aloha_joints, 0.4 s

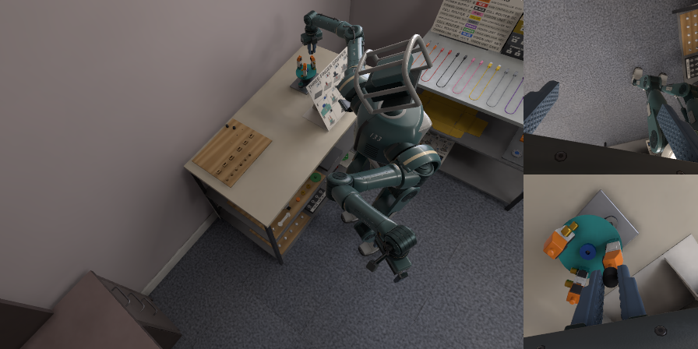R joints 82 122 -95 55 101 -83 -158, 0 -786 225, 0 0 -100, -100 0 0, 17. L joints 104 -7 62 100 69 115 79, 314 475 459, 0 0 -100, 0 -100 0, 110. Torso joints 454. Base. Camera 632 667 1548, -5 -52 -85, -93 34 -15
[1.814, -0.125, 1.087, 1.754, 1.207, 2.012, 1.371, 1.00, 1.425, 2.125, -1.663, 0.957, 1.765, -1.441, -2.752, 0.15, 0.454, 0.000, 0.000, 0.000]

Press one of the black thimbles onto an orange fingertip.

[1.813, -0.126, 1.087, 1.754, 1.208, 2.012, 1.371, 1.00, 1.435, 2.123, -1.682, 0.960, 1.765, -1.429, -2.749, 0.09, 0.454, 0.000, 0.000, 0.000]
